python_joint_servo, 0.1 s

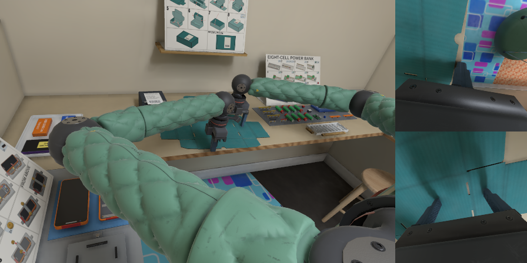R joints 71 51 -79 98 -103 88 -112, 801 -306 18, 0 0 -100, -36 -93 0, 100. L joints 77 19 -91 102 77 -88 -28, 682 -106 17, 0 0 -100, -93 36 0, 0. Torso joints 607. Base. Camera 122 426 600, 66 -51 -56, -54 -83 13
right.servo_j([1.240, 0.889, -1.383, 1.715, -1.793, 1.529, -1.963])
right.gripper.move(0.100)
left.servo_j([1.349, 0.339, -1.586, 1.788, 1.341, -1.528, -0.486])
left.gripper.move(0.000)
torso.move(0.607)
base.move(0.000, 0.000, 0.000)

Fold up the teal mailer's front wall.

right.servo_j([1.232, 0.890, -1.384, 1.712, -1.800, 1.513, -1.966])
left.servo_j([1.354, 0.335, -1.601, 1.780, 1.338, -1.515, -0.486])
torso.move(0.606)
